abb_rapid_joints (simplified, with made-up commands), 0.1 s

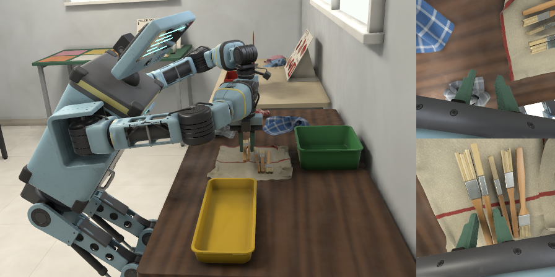R joints 131 8 -88 79 96 -93 -20, 545 10 56, -1 1 -100, 100 1 -1, 26. L joints 143 41 -91 95 104 -100 25, 540 220 141, 0 1 -100, -50 -86 -1, 34. Torso joints 272. Base. Camera 609 -1431 645, -13 93 -35, 99 11 -6
T_ROB_R: MoveAbsJ [131.3,8.4,-88.4,79.2,95.8,-93.3,-19.6], v10, fine, tool0;
T_ROB_R: g_MoveTo 25.9;
T_ROB_L: MoveAbsJ [143.2,41.2,-90.8,95.1,104.3,-100.0,24.8], v10, fine, tool0;
T_ROB_L: g_MoveTo 34.0;
Set_torso [271.6];
Set_base [0.0,0.0,0.0];

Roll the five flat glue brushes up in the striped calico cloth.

T_ROB_R: MoveAbsJ [131.0,6.8,-88.3,72.8,94.9,-93.6,-24.5], v300, fine, tool0;
T_ROB_R: g_MoveTo 22.3;
Set_base [-0.2,0.0,0.0];
